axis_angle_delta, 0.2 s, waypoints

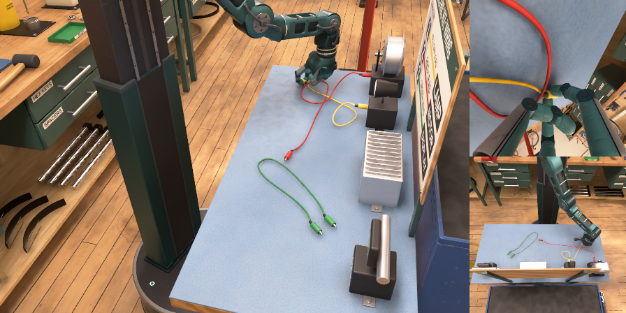R 224 424 11, -55 17 -82, -78 25 57, 21, tips 0 29 104, 12 7 150, -11 7 149. Base. Camera 772 -784 779, -45 63 -64, 84 54 -6

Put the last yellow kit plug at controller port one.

position: -1.6 -1.0 0.7; gripper: 0.6; thumb: 0.0 0.0 0.0; index: -1.3 -0.7 -0.8; middle: 1.3 -0.8 -0.8
base: 0.0 0.0 0.0
